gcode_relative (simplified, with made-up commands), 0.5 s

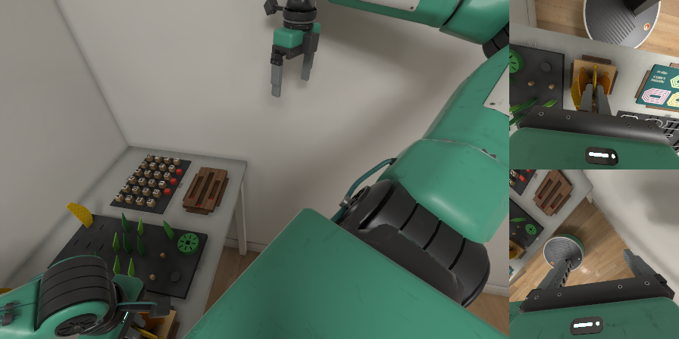R 410 -527 402, 0 0 -100, 0 -100 0, 110. L 341 25 121, -1 0 -100, -53 85 1, 8. Base. Camera 109 -62 653, 47 -52 -71, -74 -67 0

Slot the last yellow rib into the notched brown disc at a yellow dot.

T2 G91 G1 X35.8 Y-1.9 Z81.3 A0.0 B0.0 C7.0 S9.0
